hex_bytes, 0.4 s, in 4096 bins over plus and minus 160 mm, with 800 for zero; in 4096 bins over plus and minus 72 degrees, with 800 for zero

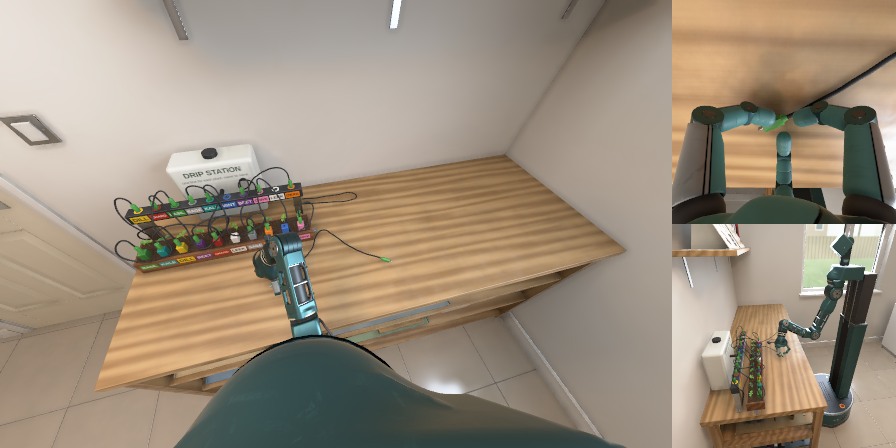R -192 700 333, 1 100 0, 97 -1 -25, 24, tips 0 -20 137, 18 10 136, -18 10 136. Base. Camera 708, 0 77 64, 100 0 0

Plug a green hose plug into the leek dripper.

80D801891800800800D5F800800800800800800800800800800800800
